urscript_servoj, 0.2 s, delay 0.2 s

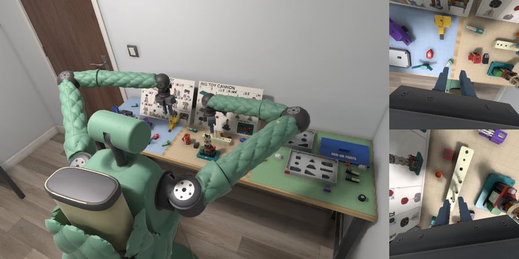R joints 108 42 -108 115 99 -79 -45, 691 -124 88, 0 0 -100, -90 -43 0, 20. L joints 121 43 -108 119 111 -82 63, 637 122 212, 0 0 -100, -16 -99 0, 27. Torso joints 462. Camera -435 -554 1058, 71 34 -62, 36 -93 -10
servoj([1.8804, 0.7267, -1.8799, 2.0080, 1.7261, -1.3811, -0.7856]) # right
rq_move(208) # right
servoj([2.1168, 0.7437, -1.8924, 2.0831, 1.9387, -1.4343, 1.0913]) # left
rq_move(192) # left
set_torso([0.462])

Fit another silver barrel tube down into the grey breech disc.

servoj([1.8795, 0.7266, -1.8799, 2.0074, 1.7265, -1.3815, -0.7861]) # right
rq_move(255) # right
